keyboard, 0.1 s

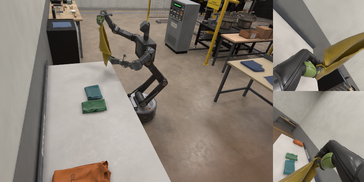R -344 616 2104, -4 74 -67, -5 -67 -74, 0, tips 13 38 123, 19 48 125, 2 47 125, -13 47 122, -27 49 110. L -230 969 2039, -54 -6 84, 84 1 54, 0, tips 15 -42 123, 20 -56 126, 4 -54 125, -12 -49 121, -28 -50 110. Base. Camera 2001, 5 58 81, 100 -8 0

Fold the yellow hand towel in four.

R> a1 f2 w3 e2 L> d5 r5 s9 k2 e2 l1
